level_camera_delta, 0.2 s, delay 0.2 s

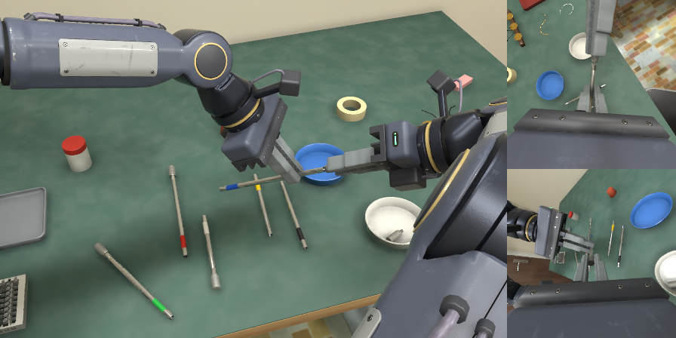R 110 484 494, -78 53 33, 62 69 36, 11. L 46 518 519, 54 84 -4, -29 14 -94, 7. Camera 655, -1 70 71, 100 2 0

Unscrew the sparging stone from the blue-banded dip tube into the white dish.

R501500500590439463489 L500500500500500500493
